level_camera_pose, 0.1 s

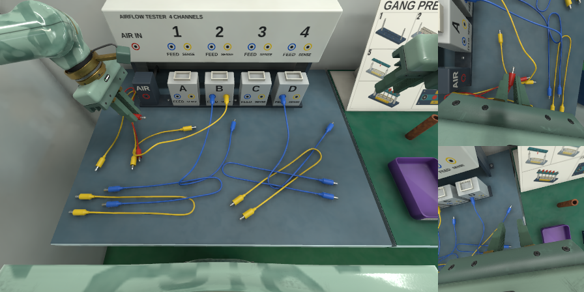R 345 295 317, 0 94 35, 100 0 0, 26. L -210 394 327, 34 94 -5, -15 0 -99, 12. Base. Head 0 59. Camera 507, 0 86 51, 100 0 0
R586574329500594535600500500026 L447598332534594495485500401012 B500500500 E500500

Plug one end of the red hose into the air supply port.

L447599333534594500502500400000
